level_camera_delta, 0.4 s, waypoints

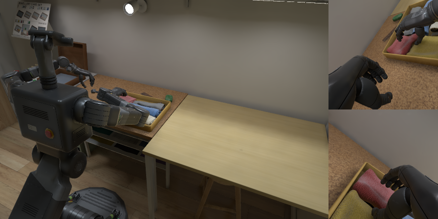R -322 792 1388, 15 90 41, 36 -44 82, 56, tips 15 11 124, 21 82 125, 4 83 125, -13 83 121, -27 85 110. L -538 707 1431, 10 99 -1, -90 9 -43, 30, tips 15 -25 125, 21 -69 126, 4 -69 126, -12 -70 122, -27 -72 110. Base. Camera 1602, 0 54 84, 100 1 0

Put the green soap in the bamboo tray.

R496479492497500502501t500500500i500500500m500500500r500500500l500500500 L500500500500500500501t500500500m500500500r500500500l500499500 B500500500
